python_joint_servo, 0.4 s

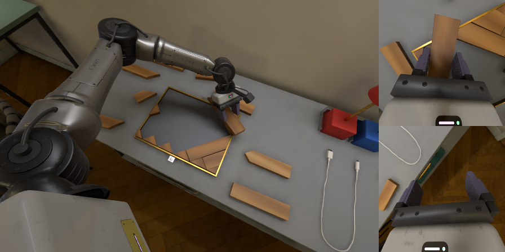R joints 20 78 -27 135 -127 78 61, 415 -385 166, 48 -7 -88, -16 -99 -1, 94. L joints 77 56 -95 97 -70 58 -64, 511 242 89, -5 -53 -85, -100 9 0, 48. Torso joints 283. Base. Head 56 63. Camera 195 52 652, 25 37 -89, 83 -56 0
right.servo_j([0.351, 1.367, -0.470, 2.353, -2.216, 1.362, 1.057])
right.gripper.move(0.094)
left.servo_j([1.341, 0.971, -1.661, 1.700, -1.228, 1.008, -1.120])
left.gripper.move(0.048)
torso.move(0.283)
base.move(0.000, 0.000, 0.000)
head.move(0.974, 1.106)

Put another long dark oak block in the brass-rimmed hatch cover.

right.servo_j([0.352, 1.364, -0.471, 2.353, -2.218, 1.365, 1.056])
left.servo_j([1.295, 1.009, -1.657, 1.673, -1.189, 1.089, -1.357])
left.gripper.move(0.040)
